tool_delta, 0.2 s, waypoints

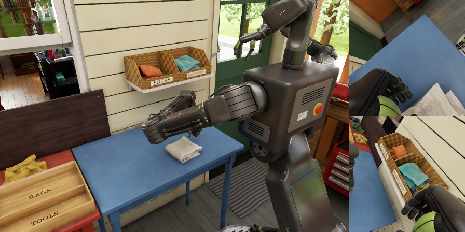R 348 308 1247, -21 98 3, -96 -21 20, 28, tips 15 25 124, 21 68 125, 4 68 125, -12 68 121, -27 70 109. L 82 656 1046, -29 94 -16, -74 -32 -59, 28, tips 15 -25 124, 21 -68 125, 4 -69 125, -12 -69 122, -27 -71 109. Base. Camera 1536, -1 46 89, 100 2 0

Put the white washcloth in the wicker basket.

R500500500500500500501t500500500m500501500r500500500l500500500 L498509480507501498500t500500500i500499500m500499500r500500500l500501500 B500500500
